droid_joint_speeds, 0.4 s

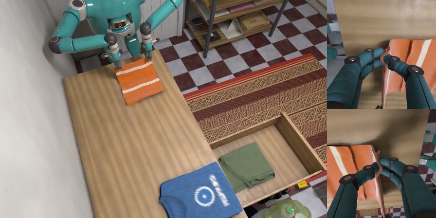R joints 103 59 -68 115 -85 92 80, 433 -115 906, -3 0 -100, -100 2 3, 0, tips 0 -10 145, 12 4 147, -12 5 147. L joints 134 57 -106 114 -70 67 76, 430 93 904, -3 0 -100, 100 -1 -3, 0, tips 0 10 145, 12 -4 147, -12 -3 146. Torso joints 409. Base. Camera 1502 -203 2103, -48 17 -86, 38 93 -2

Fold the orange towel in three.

[0.08, -0.07, 0.04, -0.37, 0.09, 0.11, -0.25, 1.00, 0.000, 0.000, 0.000, 0.000, 0.000, 0.000, 0.000, 0.000, 0.000, -0.02, -0.06, 0.08, -0.37, 0.18, 0.20, -0.30, 1.00, 0.000, 0.000, 0.000, 0.000, 0.000, 0.000, 0.000, 0.000, 0.000, 0.000, 0.000, 0.000, 0.000]
